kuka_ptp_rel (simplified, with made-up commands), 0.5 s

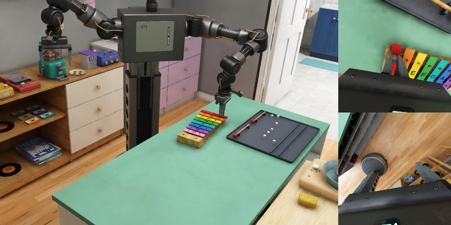R joints -1 128 1 117 -70 33 124, 351 -527 1146, 0 0 -100, 0 -100 0, 110. L joints 89 46 -116 117 -66 -12 22, 427 310 838, 0 0 -100, 68 -73 0, 13. Torso joints 751. Base. Camera 1994 -528 1688, -85 29 -44, 30 95 5

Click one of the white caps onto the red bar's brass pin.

R: PTP_REL {A1 -0.13, A2 0.01, A3 0.07, A4 0.01, A5 0.06, A6 -0.03, A7 0.08}
L: PTP_REL {A1 0.05, A2 0.01, A3 0.04, A4 -0.10, A5 -0.04, A6 0.15, A7 -0.09}
L: GRIP(0.0)
